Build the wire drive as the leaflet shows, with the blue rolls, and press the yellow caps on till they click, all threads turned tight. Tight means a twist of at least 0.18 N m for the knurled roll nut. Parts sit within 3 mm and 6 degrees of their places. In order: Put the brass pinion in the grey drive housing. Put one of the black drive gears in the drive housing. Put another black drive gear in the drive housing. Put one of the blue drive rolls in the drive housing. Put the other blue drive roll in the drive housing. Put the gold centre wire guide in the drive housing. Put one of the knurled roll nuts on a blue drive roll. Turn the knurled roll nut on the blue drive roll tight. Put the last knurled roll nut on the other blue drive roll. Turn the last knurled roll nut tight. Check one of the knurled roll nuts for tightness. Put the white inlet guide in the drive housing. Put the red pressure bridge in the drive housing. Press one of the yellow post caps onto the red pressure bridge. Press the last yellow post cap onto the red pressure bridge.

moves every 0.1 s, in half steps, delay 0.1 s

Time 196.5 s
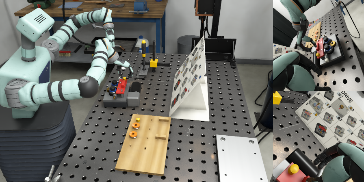C533 R475669541498600502600502492029t512519605i518560606m504560605e439639469 L453653596500600500464500593017t512482604i513439606m505464562e391630660

R524496400498496499500
R524496400498496499500
R522498402498496499500
R523498402498496499500
R523500402498496499500
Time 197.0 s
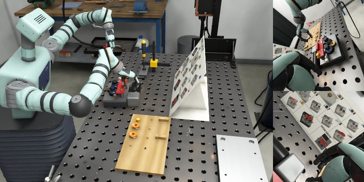C533 R482669514499600501600501497029t512519605i518560606m504560605e434645446 L453653596500600500464500593017t512482604i513439606m505464562e391630660

R521512410498496499500e470532445
R518524424
R513534439
R509542455
R507542467
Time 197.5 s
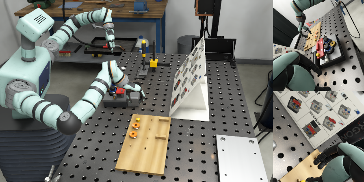C533 R488675492500600500600500500029t512519605i518560606m504560605e426652431 L453653595500600500464500593017t512482604i513439606m505464562e391630660

R505536474
R501520485
hold
hold
R497496501500498500500
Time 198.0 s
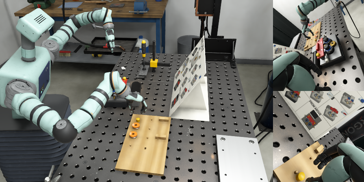C533 R490683486500600500600500500029t512519605i518560606m504560605e422657428 L453653595500600500464500593017t512482604i513439606m505464562e391630660

hold
hold
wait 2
R497498501
hold
hold
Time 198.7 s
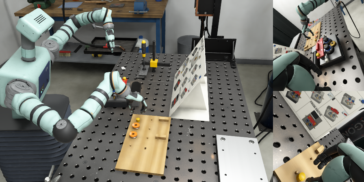C533 R490683486500600500600500501029t512519605i518560606m504560605e423657428 L453653595500600500464500593017t512482604i513439606m505464562e391630660

hold
R498512499501500498500
R498530499
R498536499
R498534499
R498532499
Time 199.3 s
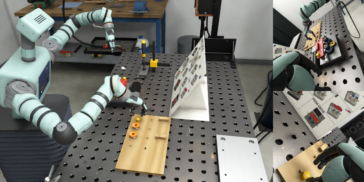C533 R490688486500600500600500501029t512519605i518560606m504560605e422660427 L453653595500600500464500593017t512482604i513439606m505464562e391630660

R498528499
R498514499
hold
R496498499
hold
